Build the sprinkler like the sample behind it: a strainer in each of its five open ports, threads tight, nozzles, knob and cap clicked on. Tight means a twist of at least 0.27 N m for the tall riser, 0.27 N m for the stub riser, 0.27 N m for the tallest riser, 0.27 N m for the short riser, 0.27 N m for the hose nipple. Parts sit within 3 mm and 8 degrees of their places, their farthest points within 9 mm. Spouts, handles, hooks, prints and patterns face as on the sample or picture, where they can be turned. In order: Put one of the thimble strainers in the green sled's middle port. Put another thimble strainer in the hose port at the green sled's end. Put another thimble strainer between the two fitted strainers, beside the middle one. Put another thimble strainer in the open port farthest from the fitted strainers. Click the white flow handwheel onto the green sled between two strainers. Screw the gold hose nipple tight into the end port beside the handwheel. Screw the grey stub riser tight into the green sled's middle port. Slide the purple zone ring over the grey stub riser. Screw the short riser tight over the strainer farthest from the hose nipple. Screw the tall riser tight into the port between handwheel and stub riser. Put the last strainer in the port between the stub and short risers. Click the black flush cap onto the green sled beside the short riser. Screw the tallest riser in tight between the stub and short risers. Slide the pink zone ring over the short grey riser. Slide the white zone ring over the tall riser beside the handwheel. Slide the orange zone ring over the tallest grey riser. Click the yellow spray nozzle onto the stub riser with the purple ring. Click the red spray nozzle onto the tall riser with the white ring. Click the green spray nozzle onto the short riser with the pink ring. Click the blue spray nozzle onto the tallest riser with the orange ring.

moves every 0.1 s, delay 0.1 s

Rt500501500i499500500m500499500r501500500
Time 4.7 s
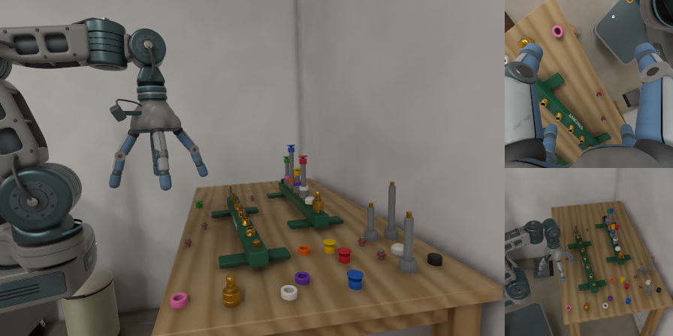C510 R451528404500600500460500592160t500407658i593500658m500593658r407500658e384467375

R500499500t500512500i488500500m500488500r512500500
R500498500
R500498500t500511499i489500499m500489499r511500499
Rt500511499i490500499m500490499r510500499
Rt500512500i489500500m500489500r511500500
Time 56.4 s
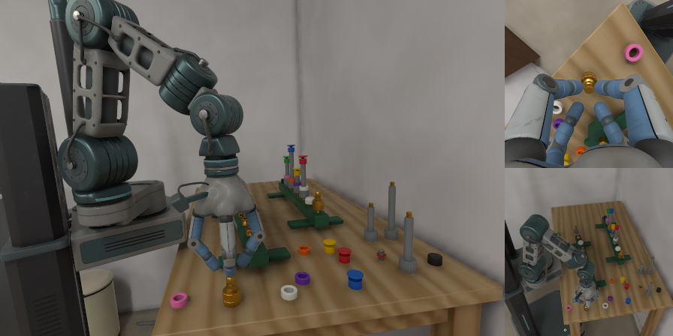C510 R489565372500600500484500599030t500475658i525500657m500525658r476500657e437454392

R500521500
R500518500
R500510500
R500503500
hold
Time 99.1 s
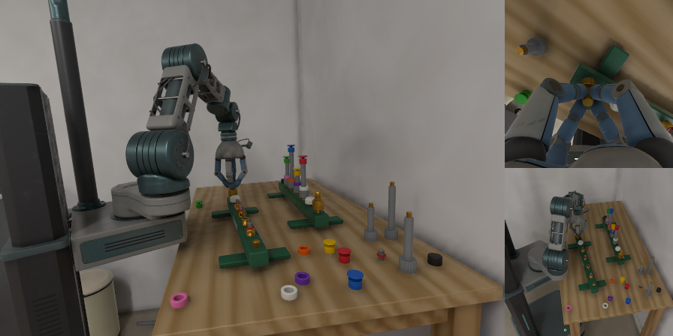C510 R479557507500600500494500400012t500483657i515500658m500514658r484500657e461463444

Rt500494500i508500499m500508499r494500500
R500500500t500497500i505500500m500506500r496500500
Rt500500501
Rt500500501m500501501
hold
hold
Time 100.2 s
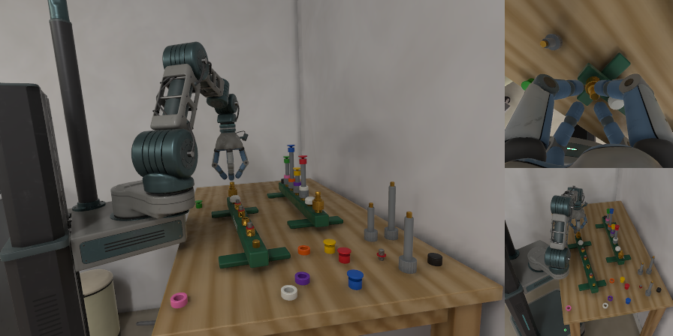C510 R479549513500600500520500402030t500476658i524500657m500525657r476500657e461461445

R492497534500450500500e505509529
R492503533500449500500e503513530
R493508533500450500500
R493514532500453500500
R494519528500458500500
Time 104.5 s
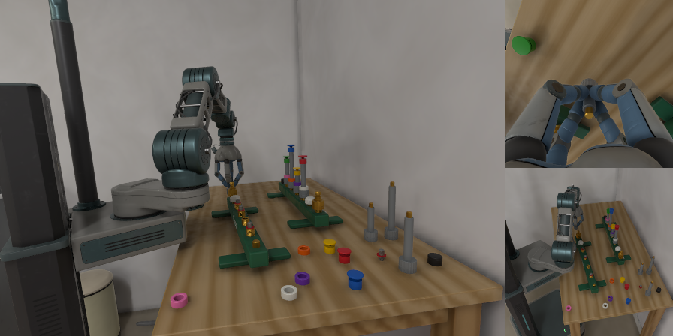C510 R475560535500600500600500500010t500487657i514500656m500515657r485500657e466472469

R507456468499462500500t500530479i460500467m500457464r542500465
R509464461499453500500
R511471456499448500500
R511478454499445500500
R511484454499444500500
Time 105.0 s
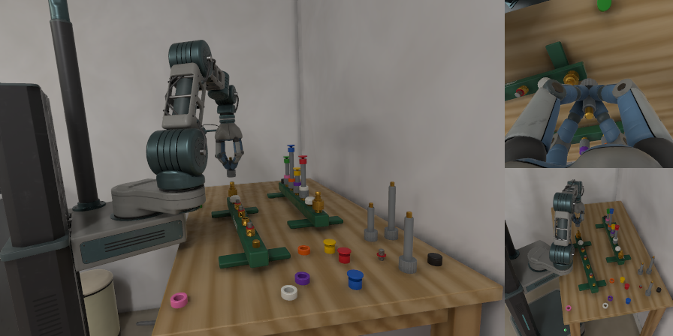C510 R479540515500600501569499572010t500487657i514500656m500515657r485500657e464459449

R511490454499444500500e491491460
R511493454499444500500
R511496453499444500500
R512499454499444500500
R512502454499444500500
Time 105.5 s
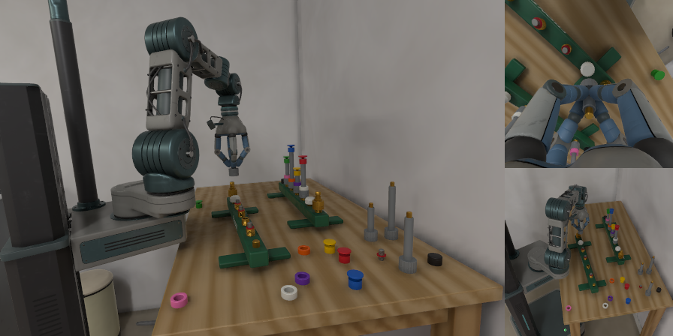C510 R484536490500600501471499596009t500487657i514500656m500515657r485500657e458453426

R510504454499444500500
R510507455499445500500
R511510455500445500500
R511513456500447500500
R509517461500453499500
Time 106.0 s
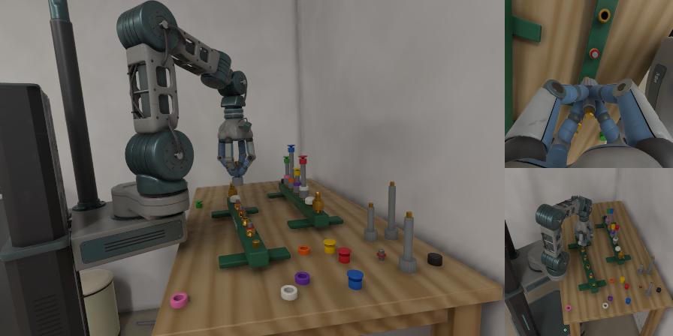C510 R489539465499600501403499524009t500487657i514500656m500515657r485500657e450452409

R506520475499469499500t500529480m499457463
R503519489499485499500
R501512497
R500504499500499500500
hold
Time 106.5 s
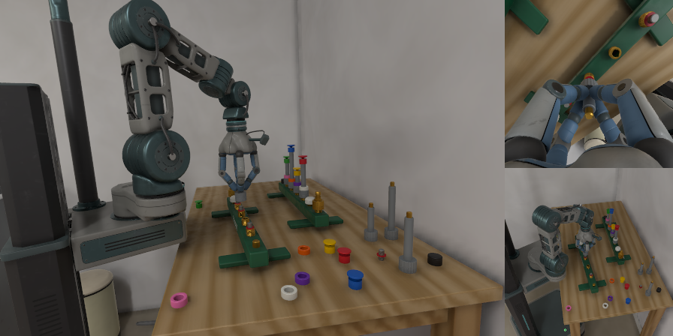C510 R490548455500600500401500485009t500487657i514500656m500515657r485500657e447452406

hold
R500507501500492500500
R499515501500484500500
R500516501500481500500
R500512501500481499500
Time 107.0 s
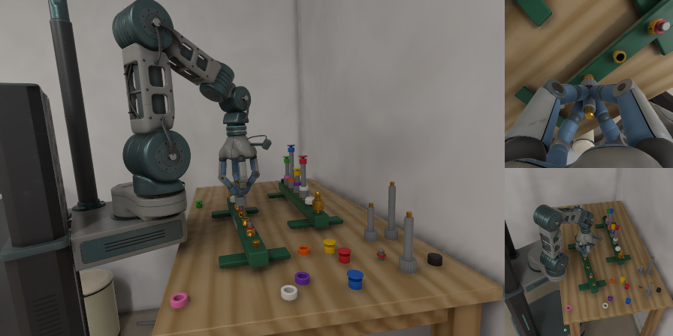C510 R490553455499600500406500466009t500487657i514500656m500515657r485500657e449452408

R500510500500481499500
R500510500500482500500
R500506500500489500500
R500502500500496500500
hold
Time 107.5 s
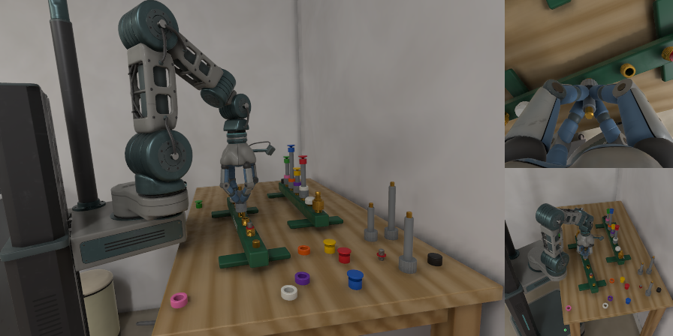C510 R490556455500600500417500444009t500487657i514500656m500515657r485500657e451452410

hold
R499502500500524500500
R499502500500547500500m499457464r542500464
R499502500500555500500
R499502500500556500500e497502502
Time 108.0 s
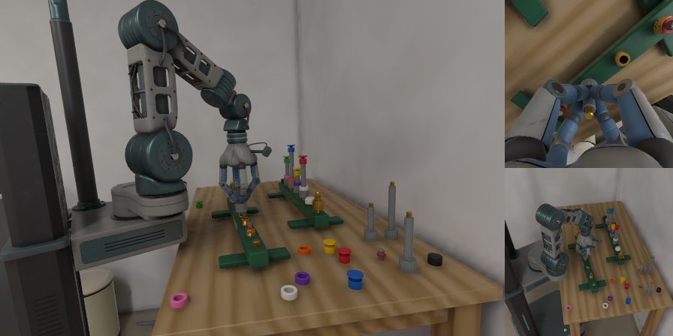C510 R490556455500600500401500484009t500487657i514500656m500515657r485500657e451452410

R499502500500557500500
R499502501500557500500
R500502501499556500500m499457464
R500502501499556500500m499457464
R500502501500557500500t500528481m499457464
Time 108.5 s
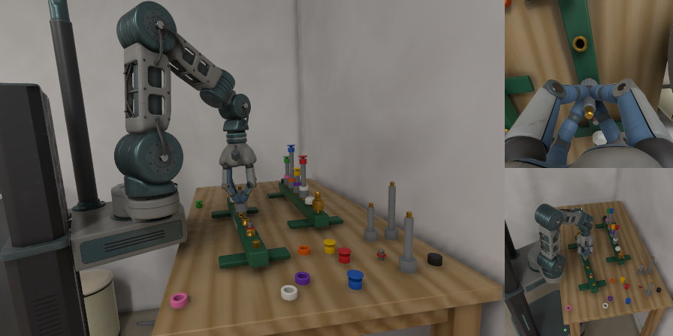C510 R490556455500600500436500577009t500487657i514500656m500515657r485500657e449452410

R500502501500557500500m499457464
R500501501500557500500m499457464
R500501501500556500500m499457464e497502503
R501501501500556500500m499457464
R501501501500557500500m499457464
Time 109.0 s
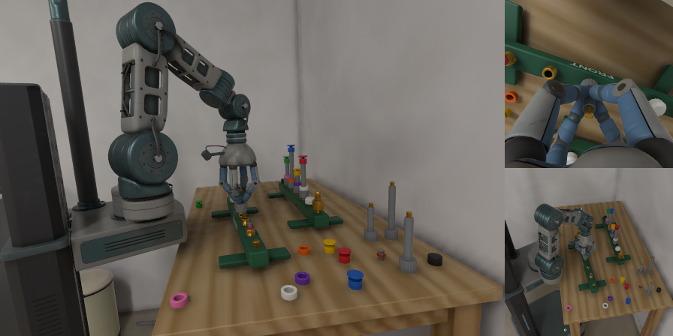C510 R490556455500600500534500594009t500487657i514500656m500515657r485500657e449452410

R501501501500557500500m499457464
R501501500501556500500m499457464
R501501500501556500500m499457464
R501501500500556500500m499457464e497503502
R501501500500556500500m499457464
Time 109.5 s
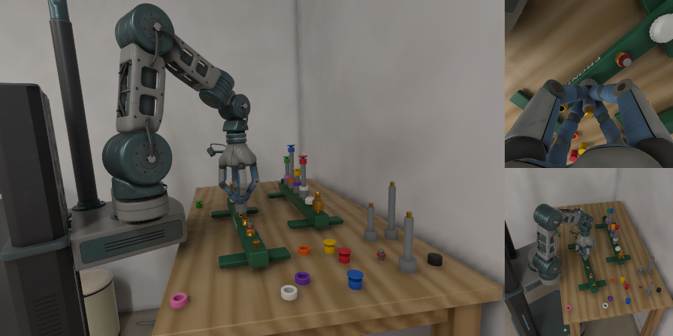C510 R490556455500600500598500517009t500487657i514500656m500515657r485500657e448453411

R501501500500556500500m499457464
R501501500500556500500m499457464
R501501499500557500500m498457464
R501501499501557500500m498457464e495503502
R500501499500556500500m498457464
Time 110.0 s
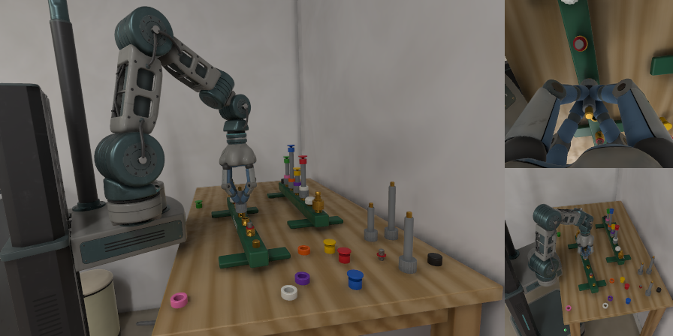C510 R490556455500600500556500417009t500487657i514500656m500515657r485500657e446454412

R500501499500556499500m498457464
R500501499500556500500t499528481m498457464
R500500499500556500500t499528481m498457464
R500500499500552500500t500522487i468500477m499465475r534500475
R500500499500533500500t500508496i488500493m499487493r513500493
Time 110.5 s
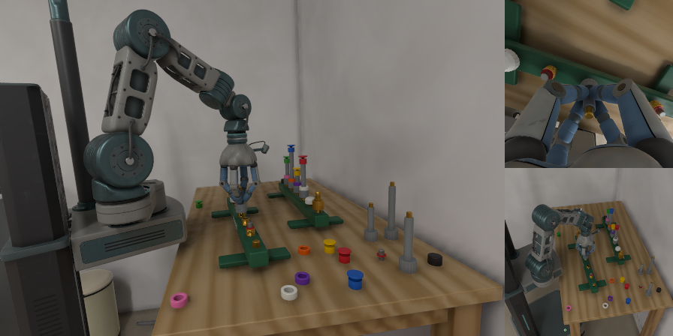C510 R490556455500600500467500406010t500487657i514500656m500515657r485500657e445455412

Rt500499500i501500500m500501500r499500500
Rt500497500i503500500m500503500r497500500
R499501500t500495500i505500500m500505500r495500500
Rt500493500i507500500m500506500r494500500
R500500500t500493500i507500501
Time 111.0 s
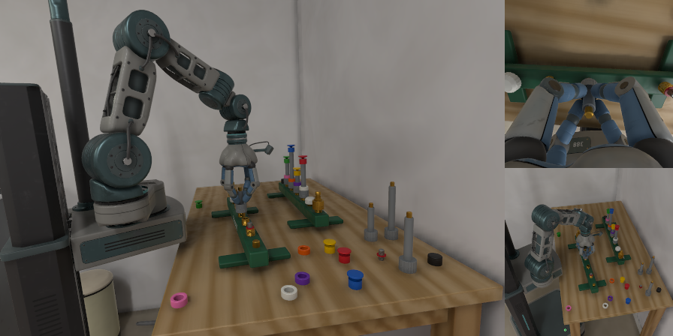C510 R490557455500600500449500414021t500480657i520500657m500520658r480500657e445455413

Rt500497500i503500501m500502500r498500500
hold
hold
R500500500500477500500
R500500500500454500500
R500500501500446500500
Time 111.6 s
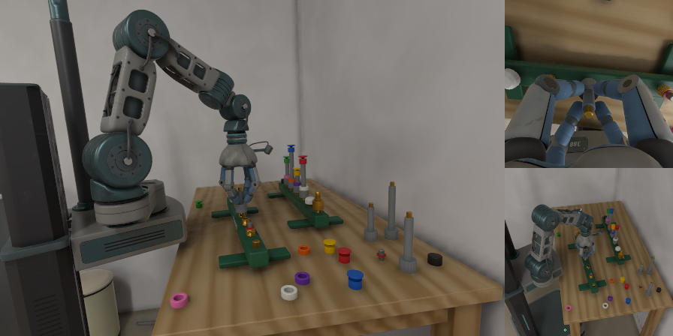C510 R490556455500600500461500408026t500477657i523500657m500523658r477500657e445455412

R500500500500446500500
R500500500500445500500
R500500500500445500500
R500500500500445500500
R500500500500445500500
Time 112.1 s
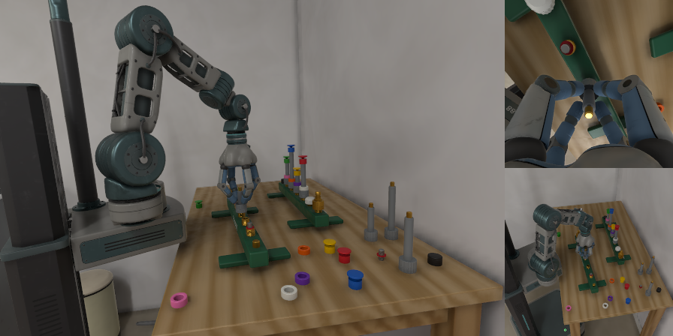C510 R490557455500600500559500419026t500477657i523500657m500523658r477500657e447453411

R500500500500446500500
R500500500500446500500
R500500500500445500500e500501501
R500500500499445500500
R500500500499445500500
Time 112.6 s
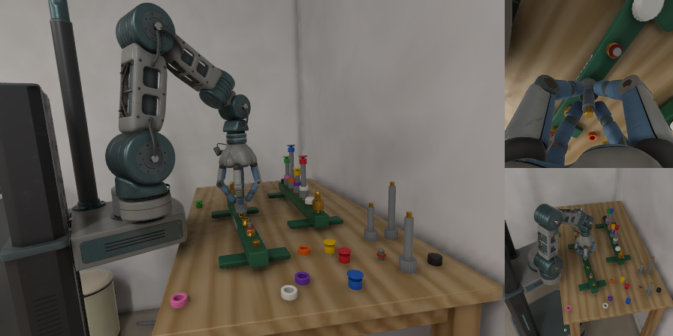C510 R490557455500600501600500509026t500477657i523500657m500523658r477500657e448453411

R501500501500445500500
R500500500500446500500
R499500500500446500500
R500500500499445500500
R501500500499445500500
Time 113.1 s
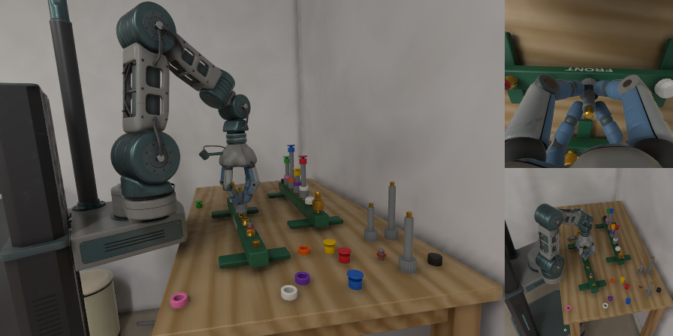C510 R490557455500600500543500590026t500477657i523500657m500523658r477500657e449452410

R500500500500445500500
R500500500500445500500
R500500500500445500500
R500500500500446500500
R500500500500446500500
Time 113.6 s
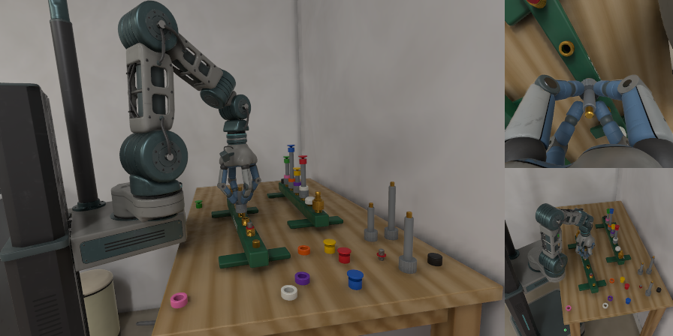C510 R490557455500600500444500583026t500477657i523500658m500523658r477500657e450452410

R499500500500445500500
R500500500500445500500
R500500500500445500500t500505500i495500500m500495500r504500500
R500500500500445499500
R500500500500449499500t500505500i495500500m500495500r504500500
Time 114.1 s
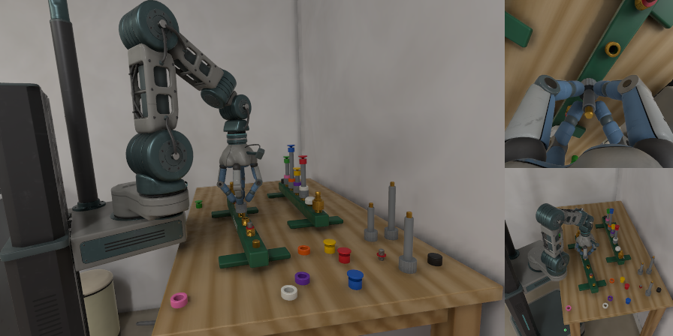C510 R490557455499600500400499495024t500478657i522500658m500522658r478500657e451452410

R500500500500469500500t500505500i495500500m500494500r504500500
R500500500500493500500t500505500i495500500m500495500r504500500
R500500500500521500500t500500499i495500500m500499500r504500501
R500500500500544500500t500506497i491500496m500490495r508500496
R500500500500554500500t500518489i474500483m500473482r525500484
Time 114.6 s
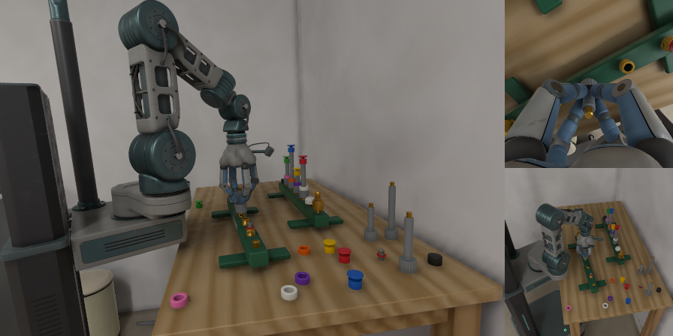C510 R490556455500600500405500470015t500483658i516500659m500517659r483500658e451452410

R500500501500556500500t500528481i461500468m500459468r539500469
R500500501500556500500t500530479i458500463m500456463r542500465e497501502
R500499501500556500500i458500464m500457464
R500499500500556500500
R500499501500555500500
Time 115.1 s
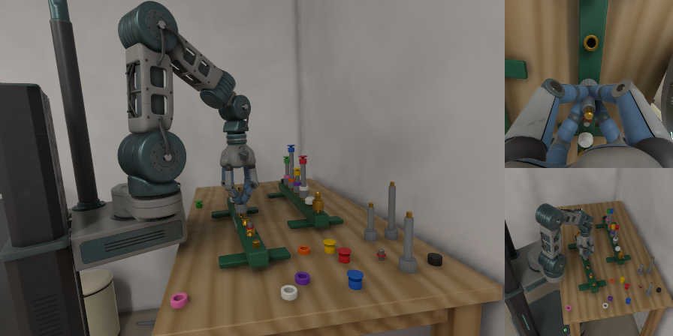C510 R490557455500600500420500560010t500486656i514500657m500515657r485500657e450452410

R500499501500555500500t500528481
R500499500500556500500
R501499500500556500500
R501499500500555500500
R501499500500555500500e496502501
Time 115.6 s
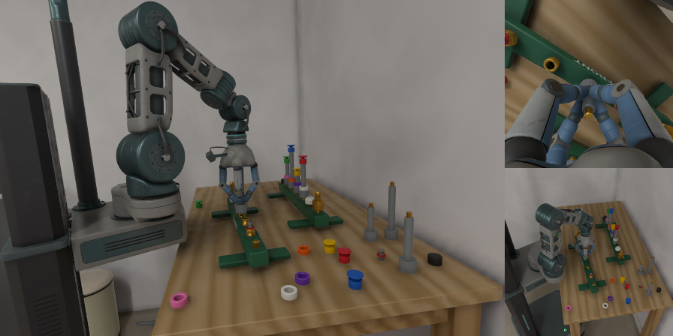C510 R490557455500600500511500599010t500486656i514500657m500515657r485500657e450452410

R501499500500556500500
R500499500500556499500
R501499500500556500500
R501499500500556500500
R500499500500556500500
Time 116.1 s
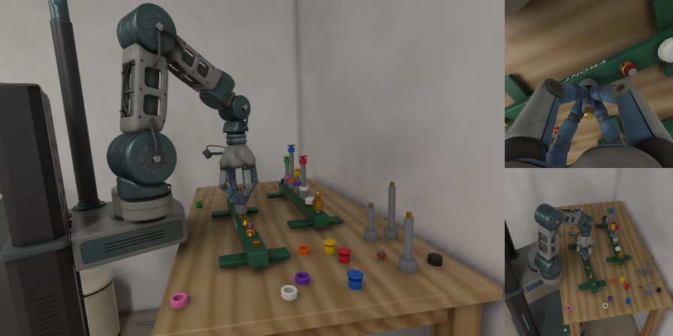C510 R490557455500600500591500540010t500486656i514500657m500515657r485500657e449453411

R500499500500555500500
R500499500500555500500e495502501
R500499500500556500500
R500499499500556500500
R500499499500555500500
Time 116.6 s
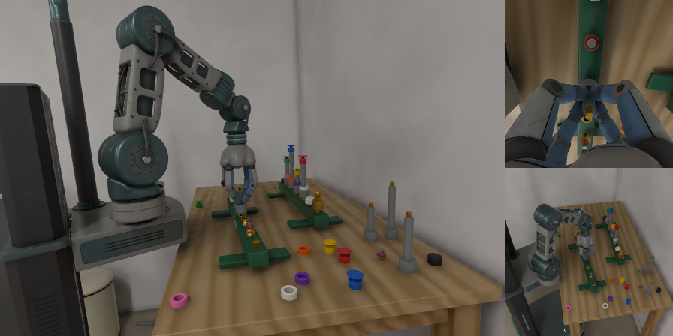C510 R490557455500600500574500433010t500486656i514500657m500515657r485500657e448454412

R500498500500555500500
R500499500500556500500
R500499500500556499500e494502501
R499498500500555499500
R499498500501552500500t500522487i467500475m500466475r533500475
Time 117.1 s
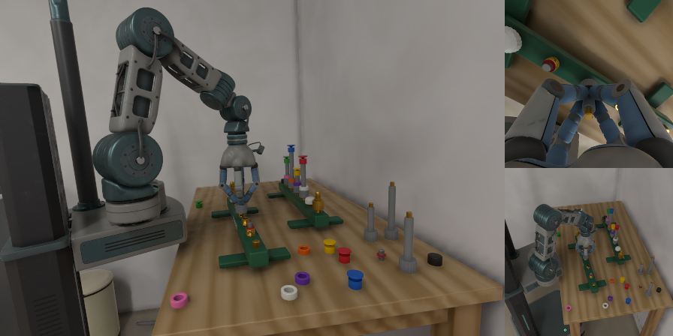C510 R490557455500600499489499401010t500486656i514500657m500515657r485500657e447454412

R500498500501532500500t500508496i487500493m500487493r512500493
R500498500500511500500t500499500i501500500m500501500r499500500
Rt500497500i503500500m500503500r497500500
R500499500500500500500t500495500i504500500m500505500r495500500
Rt500494500i507500499m500506499r495500500
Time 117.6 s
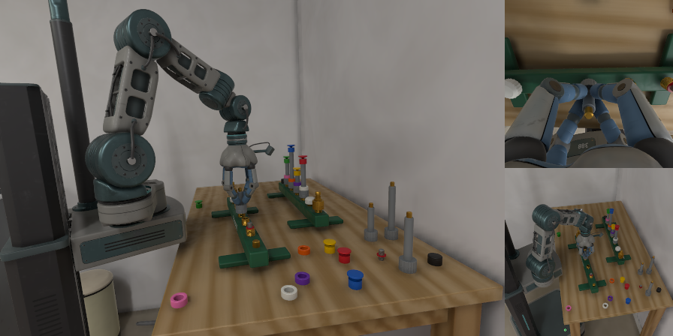C510 R490557455500600500443500418015t500483657i517500658m500517658r482500657e446455412

Ri506500500
Ri504500500m500503500
Ri501500500m500501500
hold
hold
R500500500500477500500
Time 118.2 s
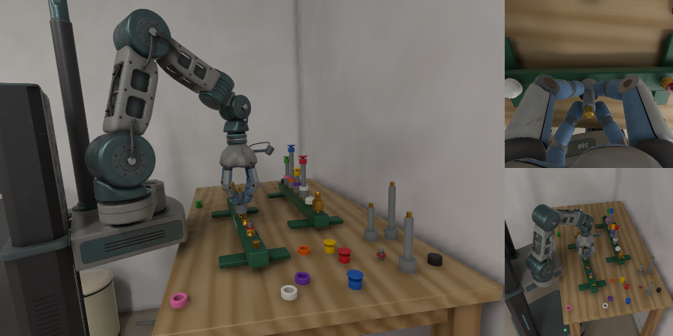C510 R490557455500600500443500418026t500477657i523500657m500523657r477500657e446455412

R500500500500453500500
R500500500500445500500
R500500500500445500500
R500500501500445500500e500500500
R500500500500444500500
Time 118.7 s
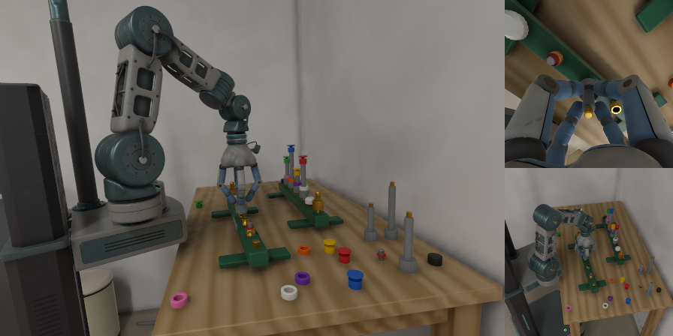C510 R490557455500600500525500403026t500477657i523500657m500523657r477500657e447453411

R499500500500444500500
R500500500500445500500
R501500500500445500500
R500499500500444500500
R500500500499444500500
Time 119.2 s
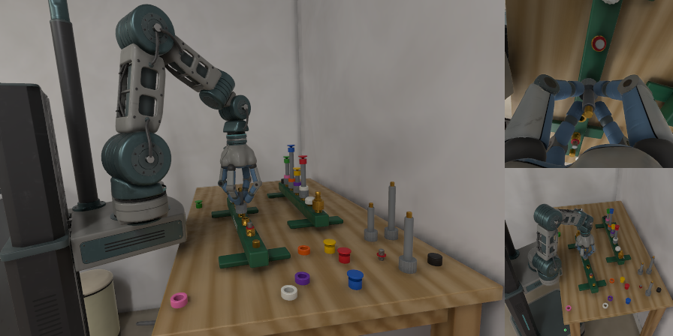C510 R490557455500600501596500474026t500477657i523500657m500523657r477500657e448453411

R500500500499445500500
R500500500500445500500
R500500500500445500500
R500500500500445500500
R500500501500444500500
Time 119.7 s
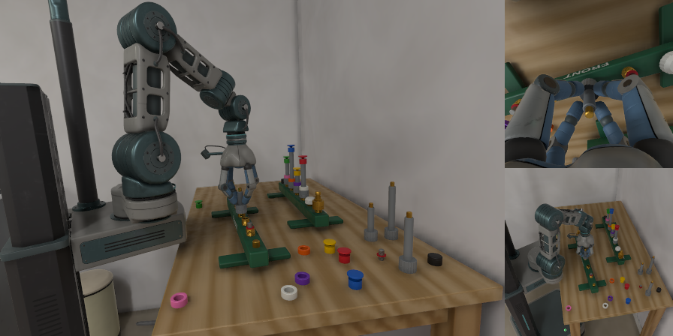C510 R490557455500600500571500570026t500477657i523500657m500523657r477500657e449452410

R500500500499444500500
R500500500499445500500
R500500500500445500500
R500500500500445500500
R500499500500444500500
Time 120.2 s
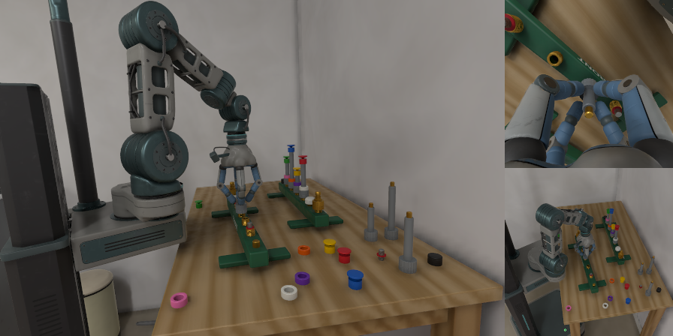C510 R490557455500600500475500597026t500477657i523500657m500523657r477500657e450452410

R500500500500444500500
R500500500500445500500
R500500500500445500500
R500500500500445500500
R500500500500445500500t500504500i496500500m500496500r505500500
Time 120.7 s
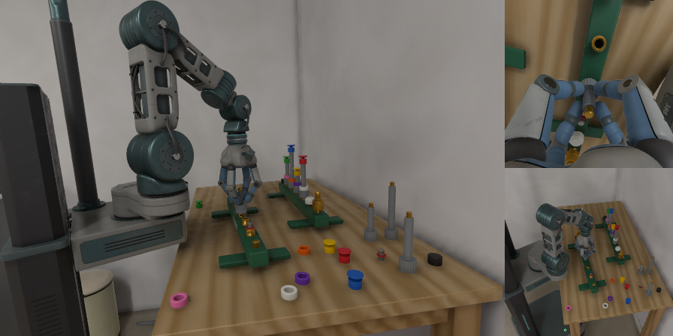C510 R490557455499600500404499527026t500477657i523500657m500523657r477500657e451452410

R500500500500444499500
R500500500500448499500i496500500m500496500r505500500
R500500500500468500500t500504500i496500500m500496500r505500500
R500500500500492500500i496500500m500496500r505500500
R500500500500521500500t500504501i496500501m500496501r501500500
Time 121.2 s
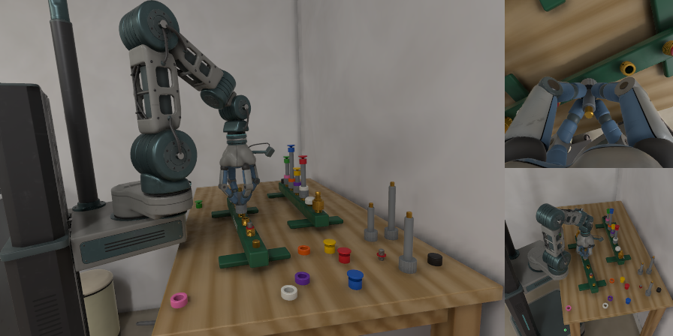C510 R490557455500600500414500449016t500483657i518500657m500518657r483500658e451452410

R500500500500545500500t500499500i499500500m500499500r502500499
R500500500500554500500t500511494i482500490m500483490r519500489
R500500500500555500500t500522485i467500475m500467476r535500475
R500500500500556500500t500529480i458500464m500458465r544500464e497501502
R500499500500556500500m500460466
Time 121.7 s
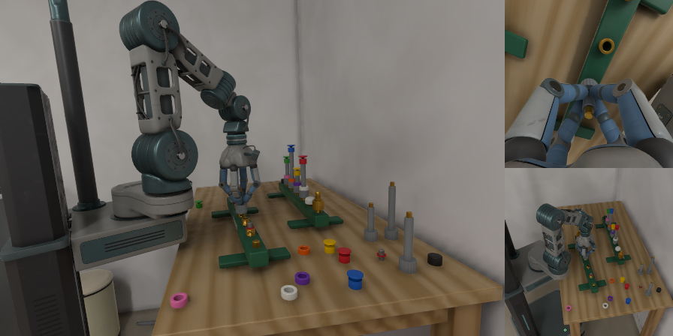C510 R490557455500600500409500541010t500486656i515500657m500515656r486500657e451452410

R500498500500556500500t500526482i459500466r542500465
R500499500500556500500i460500466m500460467
R500498500500556500500
R500498500500555500500
R500498500500555500500
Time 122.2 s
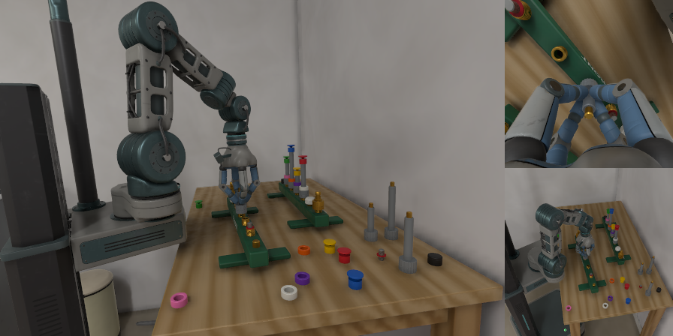C510 R490557455500600500480500598010t500486656i514500657m500515656r486500657e450452410

R500498500500556500500
R500498500500556500500e496502502
R500498500500555500500
R500498500500555500500
R500498500500556500500
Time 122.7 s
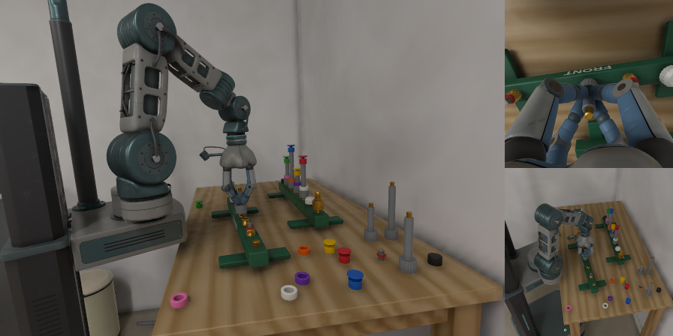C510 R490557455500600500574500567010t500486656i514500657m500515656r486500657e449453411

R500498500500556500500
R500498500500555500500
R500498500500555500500
R500498500500556499500
R500498500501556500500e494502500
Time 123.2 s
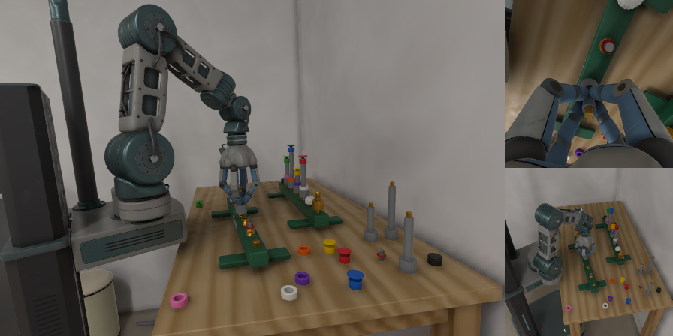C510 R490558455500600499595500469010t500486656i514500657m500515656r486500657e449453411

R500498500501556500500
R500498500500555500500
R500498500500555500500
R500498500500556499500
R500498500500556499500
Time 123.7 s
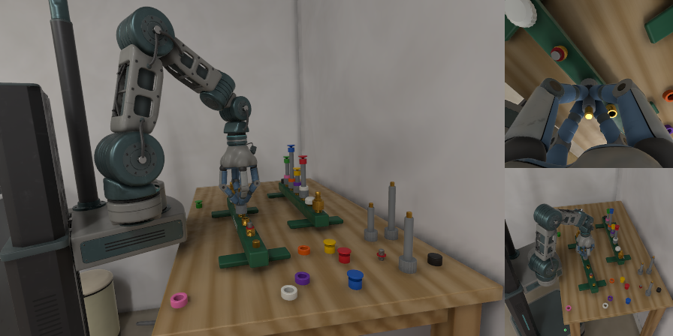C510 R490558455500600500521500402010t500486656i514500657m500515656r486500657e448454412

R500498500500555500500e494503501
R500498500500552500500t500520487i467500476m500468477r534500476
R500498500500533500500t500507496i488500493m500488493r513500493
Rt500499500i501500500m500501500r499500500
Rt500497500i503500500m500503500r497500500
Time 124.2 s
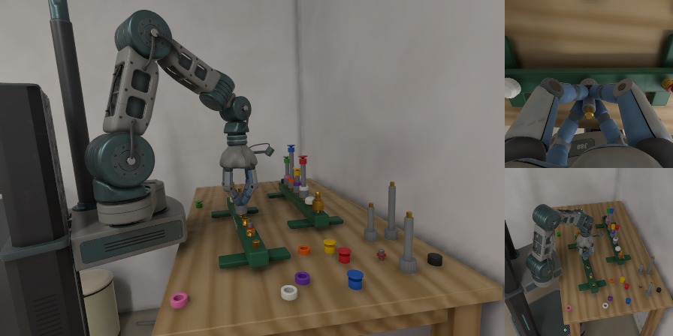C510 R490558455499600500443499418012t500485656i515500657m500515657r485500657e446455413

Rt500496500i504500500m500504500r496500500
hold
R500500500500500500500t500499500
Rt500499501i503500500m500502500r497500500
Rt500498501m500502500r497500500
Rt500497501
Rm500502500
hold
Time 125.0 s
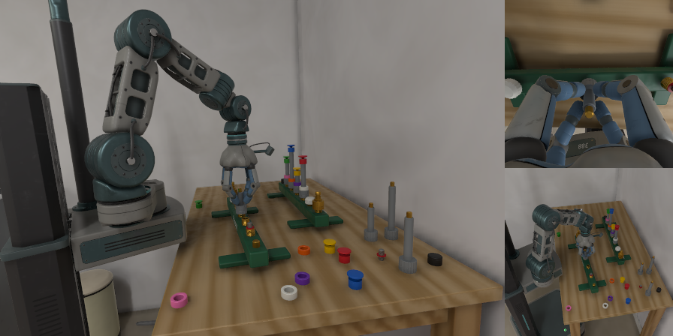C510 R490557455500600500443500418024t500478657i522500657m500521657r478500657e446455413

hold
R500500500500477500500
R500500500500454500500
R500500500500445500500
R500500500500444500500
R500500500500444500500
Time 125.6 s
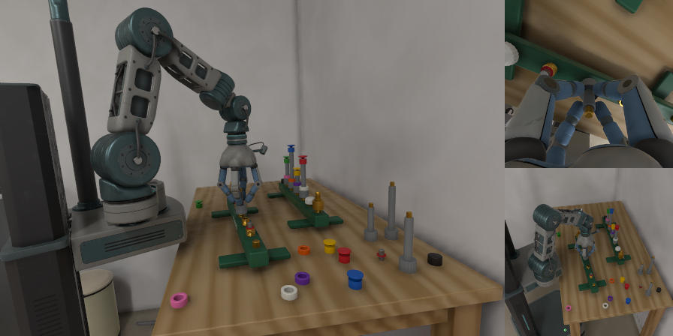C510 R490557455500600500494500400026t500478657i522500657m500523657r478500657e447454412

R500500500500445500500
R500500500500445500500e500500500
R500499500500445500500
R499499500500444500500
R500500500500444501500
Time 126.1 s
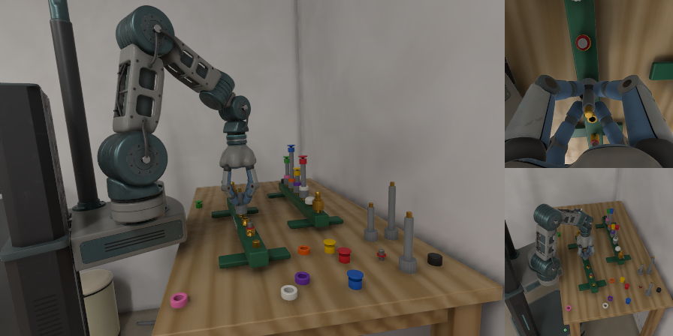C510 R490557455500600500583500445026t500478657i522500657m500523657r478500657e448453411

R501501500500445501500
R500500500500445500500
R500500500500444500500
R500500501500444500500
R500500500500445500500
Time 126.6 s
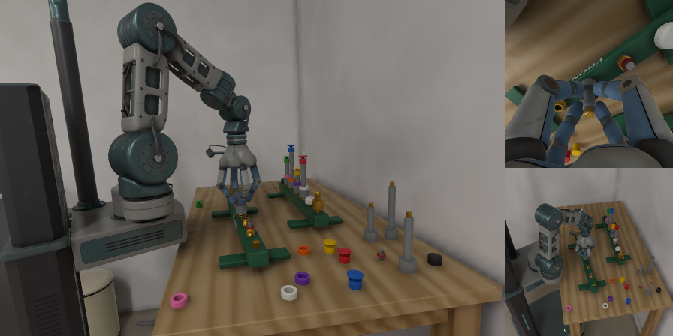C510 R490557455500600500589500545026t500478657i522500657m500523657r478500657e449452411

R500500500500445499500
R500500500500445499500
R500500500499445500500
R500499500499444500500
R500500500500444500500
